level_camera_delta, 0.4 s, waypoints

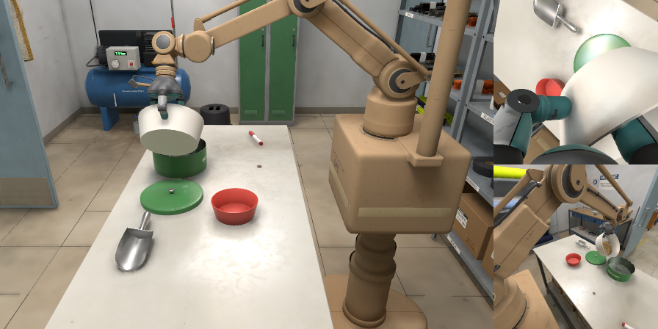R -243 400 1114, 0 88 -48, -1 48 88, 1, tips 0 -16 107, 8 4 109, -7 4 109. Camera 663, 0 45 89, 100 0 0

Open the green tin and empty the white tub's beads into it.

R494494512492505500499t500507493i486492482m514492482
